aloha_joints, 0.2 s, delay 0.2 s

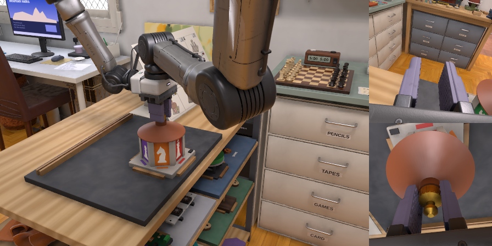R joints 16 -7 -64 83 12 -97 144, 297 131 161, 0 0 -100, -98 -19 0, 26. L joints 52 42 -124 67 -131 -66 11, 442 228 186, 37 -93 0, -93 -37 0, 26. Torso joints 671. Base. Camera -287 -407 513, 71 56 -43, 61 -79 -2
[0.906, 0.728, -2.167, 1.173, -2.294, -1.155, 0.190, 0.27, 0.278, -0.118, -1.120, 1.454, 0.202, -1.685, 2.516, 0.27, 0.671, 0.000, 0.000, 0.000]

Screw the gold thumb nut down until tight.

[0.906, 0.729, -2.167, 1.175, -2.294, -1.154, 0.189, 0.27, 0.220, -0.150, -1.047, 1.452, 0.119, -1.696, 2.713, 0.43, 0.671, 0.000, 0.000, 0.000]
